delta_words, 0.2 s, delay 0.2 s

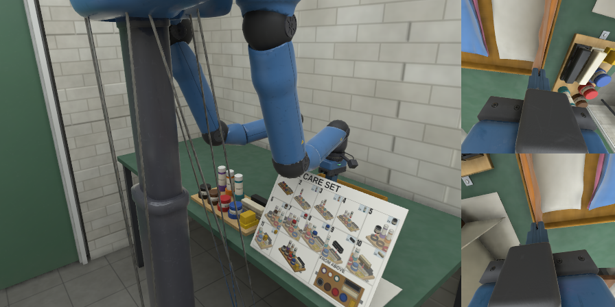R 340 547 1105, -7 100 -5, 80 8 60, 2. L 219 546 1269, -7 100 -5, -79 -8 -60, 2. Base. Camera 680, -1 33 94, 100 3 0

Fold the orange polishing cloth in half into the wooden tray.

R right 15 down 21 away 11 tipnear 1 tipleft 1 close 2 L right 15 down 21 away 11 tipnear 1 tipleft 1 close 2 B500500500
